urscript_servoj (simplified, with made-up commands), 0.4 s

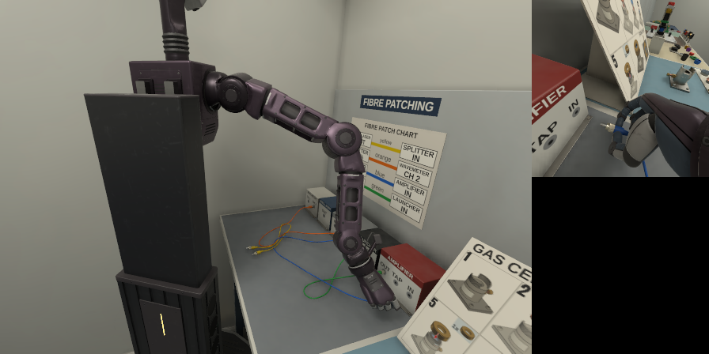R joints 9 72 -123 72 2 -33 -92, -41 -608 44, 35 -35 -87, -86 -48 -15, 2, tips 15 26 90, 18 44 92, 6 38 53, -8 36 47, -18 35 43. Torso joints 909. Base. Camera -603 -404 576, 92 21 -34, 23 -97 1
servoj([0.1518, 1.2568, -2.1448, 1.2647, 0.0273, -0.5765, -1.6108])
rq_move(248)
set_thumb([0.015, 0.026, 0.090])
set_index([0.018, 0.044, 0.092])
set_middle([0.006, 0.038, 0.053])
set_ring([-0.008, 0.036, 0.047])
set_little([-0.018, 0.035, 0.043])
set_torso([0.909])
set_base([0.000, 0.000, 0.0000])

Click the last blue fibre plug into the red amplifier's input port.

servoj([0.1490, 1.2230, -2.1477, 1.1164, 0.0519, -0.4615, -1.6260])
rq_move(254)
set_thumb([0.017, 0.030, 0.088])
set_index([0.016, 0.039, 0.088])
set_ring([-0.008, 0.037, 0.047])
set_base([0.000, 0.000, -0.0001])
